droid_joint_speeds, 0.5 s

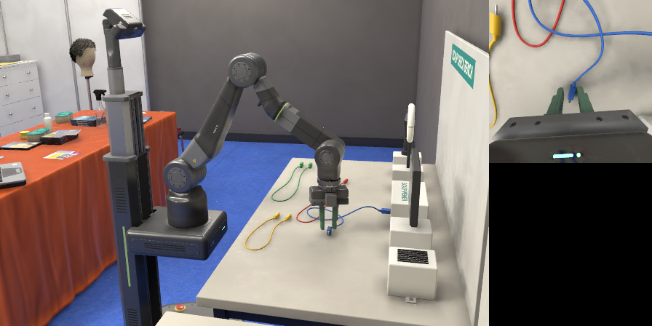R joints 7 41 82 0 57 66, 571 -130 828, 0 0 -100, 96 28 0, 26. Torso joints 350. Base. Camera 711 -1619 1472, -25 93 -28, 97 25 -3

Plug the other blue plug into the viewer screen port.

[0.01, -0.08, -0.09, 0.00, 0.17, 0.48, 0.80, 0.000, 0.000, 0.000, 0.000]
